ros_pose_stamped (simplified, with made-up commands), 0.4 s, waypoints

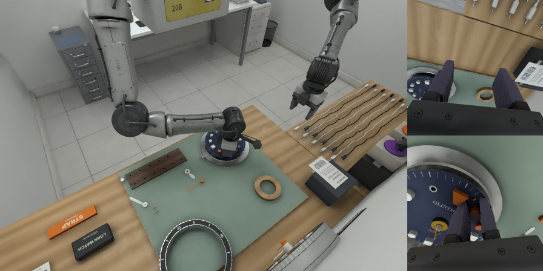R 380 -38 59, 0 0 -100, 70 -71 0, 18. L 450 248 191, 0 1 -100, 100 9 0, 60. Base. Camera 736 -409 756, -52 37 -77, 56 83 2
right_pose: {position: {x: 0.3800, y: -0.0379, z: 0.0587}, orientation: {x: 0.925, y: 0.381, z: 0.000, w: 0.000}}
right_gripper: {position: 0.0178}
left_pose: {position: {x: 0.4504, y: 0.2476, z: 0.1913}, orientation: {x: -0.676, y: -0.737, z: -0.001, w: 0.003}}
left_gripper: {position: 0.0600}
base: {forward: 0.0000, left: 0.0000, turn_left: 0.000}

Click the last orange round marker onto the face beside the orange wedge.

right_pose: {position: {x: 0.3790, y: -0.0388, z: 0.0699}, orientation: {x: 0.923, y: 0.384, z: -0.002, w: 0.000}}
right_gripper: {position: 0.0068}
left_pose: {position: {x: 0.4501, y: 0.2477, z: 0.1910}, orientation: {x: -0.676, y: -0.737, z: -0.001, w: 0.003}}
base: {forward: 0.0000, left: 0.0003, turn_left: 0.000}
